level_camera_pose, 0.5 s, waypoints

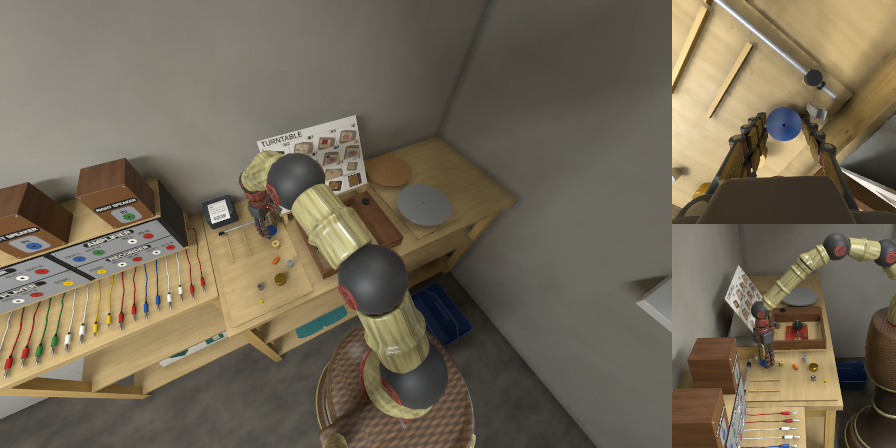R -280 855 605, 0 100 -1, 41 0 91, 55. Base. Camera 899, 0 80 59, 100 0 0
R430714401500600499541500591055 B500500500

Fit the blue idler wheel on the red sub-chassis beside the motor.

R440700392500600500534500594046
